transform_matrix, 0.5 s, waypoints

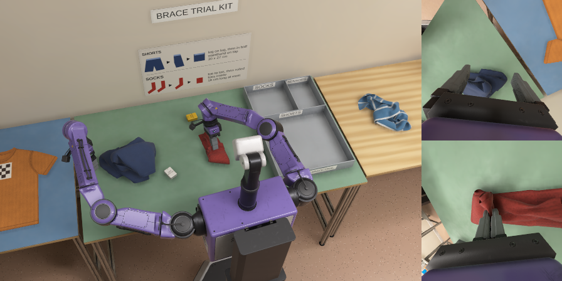R 530 -33 49, -42 -5 -91, 91 7 -42, 7. L 493 550 222, 0 0 -100, 82 58 0, 92. Base. Camera -659 380 1770, 57 -19 -80, -30 -95 1
right matrix: -0.083 0.906 -0.416 0.530 0.996 0.071 -0.045 -0.033 -0.011 -0.418 -0.908 0.049; gripper: 0.007
left matrix: -0.577 0.817 -0.001 0.493 0.817 0.577 0.000 0.550 0.000 -0.001 -1.000 0.222; gripper: 0.092
base: 0.000 0.000 0.000

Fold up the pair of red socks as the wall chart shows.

right matrix: -0.102 0.894 -0.435 0.533 0.995 0.091 -0.047 -0.034 -0.002 -0.438 -0.899 0.046; gripper: 0.026
